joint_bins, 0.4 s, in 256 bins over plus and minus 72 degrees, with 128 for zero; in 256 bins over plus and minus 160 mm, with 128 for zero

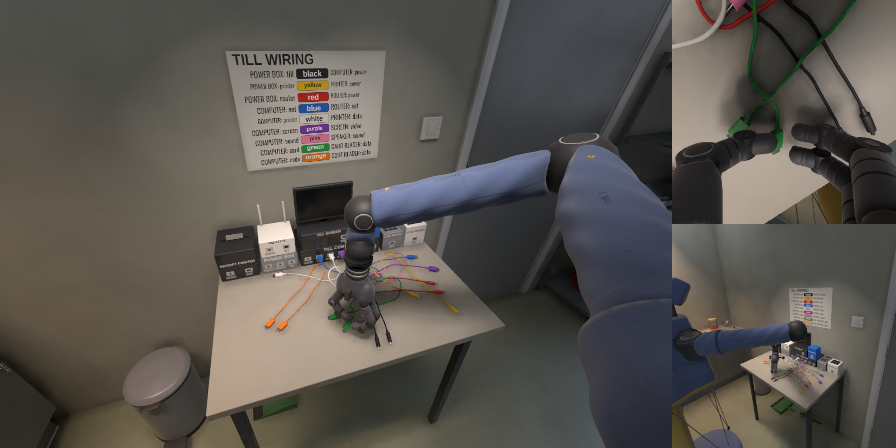R joints 99 46 -114 118 -69 3 -61, 627 -227 822, -8 8 -99, -75 -66 1, 14, tips 0 -19 159, 15 18 160, -15 17 160. Torso joints 663. Base. Head -17 32. Camera 142 -32 1500, 81 -24 -54, -29 -96 0

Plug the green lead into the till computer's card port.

127 128 128 127 129 127 128 20 128 129 128 128 128 128 128 128 128 128 128 128 128 128 128
